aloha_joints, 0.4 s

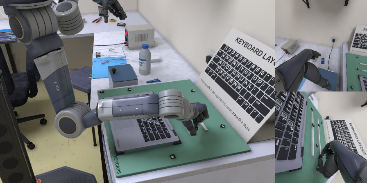R joints 63 28 -26 79 54 -75 -91, 511 -446 42, 38 -21 -90, 68 72 12, 4, tips 18 33 106, 18 59 108, 6 44 65, -10 41 58, -21 41 52. L joints -62 84 71 127 -54 -95 -20, 451 137 283, 16 -48 -86, -91 -41 6, 96, tips 15 12 123, 21 -106 124, 4 -106 125, -13 -107 122, -28 -104 102. Torso joints 663. Base. Camera 46 -962 607, 36 77 -53, 90 -43 0
[-1.087, 1.460, 1.234, 2.211, -0.946, -1.650, -0.350, 1.00, 0.015, 0.012, 0.123, 0.021, -0.106, 0.124, 0.004, -0.106, 0.125, -0.013, -0.107, 0.122, -0.028, -0.104, 0.102, 1.097, 0.489, -0.452, 1.373, 0.937, -1.316, -1.582, 0.04, 0.018, 0.033, 0.106, 0.018, 0.059, 0.108, 0.006, 0.044, 0.065, -0.010, 0.041, 0.058, -0.021, 0.041, 0.052, 0.663, 0.000, 0.000, 0.000]

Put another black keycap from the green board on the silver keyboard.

[-1.086, 1.461, 1.234, 2.211, -0.946, -1.650, -0.350, 1.00, 0.015, 0.012, 0.123, 0.021, -0.106, 0.124, 0.004, -0.106, 0.125, -0.013, -0.107, 0.122, -0.028, -0.104, 0.102, 1.102, 0.549, -0.512, 1.364, 0.956, -1.498, -1.758, 0.00, 0.018, 0.036, 0.104, 0.019, 0.054, 0.106, 0.006, 0.045, 0.065, -0.010, 0.041, 0.059, -0.021, 0.040, 0.053, 0.663, 0.000, 0.000, 0.000]
